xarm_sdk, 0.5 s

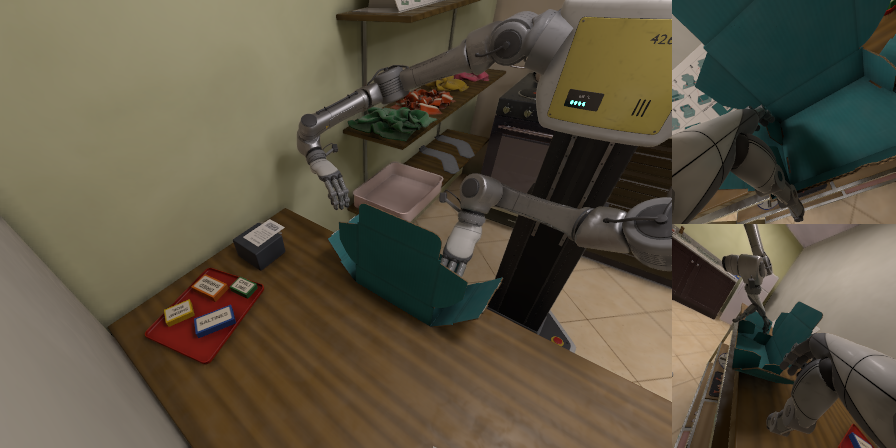R 445 -550 1002, 17 37 -91, 37 83 41, 67, tips 12 9 134, 25 93 135, 6 93 136, -11 93 131. L 435 -165 924, -5 -1 -100, -98 -17 5, 104, tips 10 3 135, 25 -142 112, 8 -144 112, -11 -143 108. Base. Camera 1059 24 1599, -56 -54 -63, -65 75 -7
right.set_servo_cartesian([445.0, -550.5, 1002.3, 155.8, 0.2, 155.9])
right.set_gripper_position(551)
right.move_thumb(11.8, 9.3, 134.1)
right.move_index(25.1, 92.7, 135.1)
right.move_middle(6.4, 92.9, 135.6)
right.move_ring(-11.0, 93.1, 131.3)
left.set_servo_cartesian([435.2, -165.1, 923.9, 177.2, 0.0, -80.0])
left.set_gripper_position(850)
left.move_thumb(9.8, 2.9, 134.5)
left.move_index(24.8, -142.0, 111.9)
left.move_middle(7.9, -144.4, 112.1)
left.move_ring(-11.4, -143.5, 108.5)
base.move(0.0, 0.0, 0.0)

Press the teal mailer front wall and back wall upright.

right.set_servo_cartesian([445.1, -550.3, 1002.2, 155.8, 0.2, 155.9])
right.set_gripper_position(550)
right.move_thumb(11.6, 10.0, 133.8)
right.move_index(25.1, 92.9, 135.1)
right.move_middle(6.3, 93.0, 135.6)
right.move_ring(-11.0, 93.4, 131.3)
left.set_servo_cartesian([440.1, -164.8, 925.2, 176.9, 0.0, -79.9])
left.move_thumb(8.6, 9.0, 133.1)
left.move_index(24.8, -142.0, 111.8)
left.move_middle(7.5, -142.1, 113.4)
left.move_ring(-11.0, -144.1, 108.8)
base.move(0.0, 0.1, 0.0)
